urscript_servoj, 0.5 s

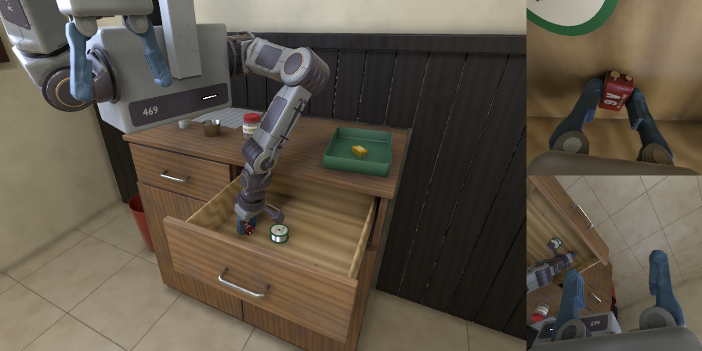R joints 161 12 27 84 74 -71 -50, 377 -237 485, 0 0 -100, 0 -100 0, 72. L joints 92 -7 34 106 31 -3 14, 201 67 17, -26 0 -97, -2 -100 0, 25. Torso joints 402. Base. Camera 714 -362 548, -63 61 -48, 71 71 -2
servoj([2.8186, 0.2088, 0.4695, 1.4602, 1.2946, -1.2328, -0.8773]) # right
rq_move(0) # right
servoj([1.6054, -0.1156, 0.5943, 1.8491, 0.5362, -0.0559, 0.2504]) # left
rq_move(168) # left
set_torso([0.402])
set_base([0.000, 0.000, 0.0000])

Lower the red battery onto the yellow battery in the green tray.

servoj([2.8176, 0.2081, 0.4696, 1.4588, 1.2941, -1.2329, -0.8769]) # right
servoj([1.6755, -0.0956, 0.6230, 1.8991, 0.5487, -0.0864, 0.2654]) # left
rq_move(255) # left
set_base([0.000, 0.000, 0.0004])
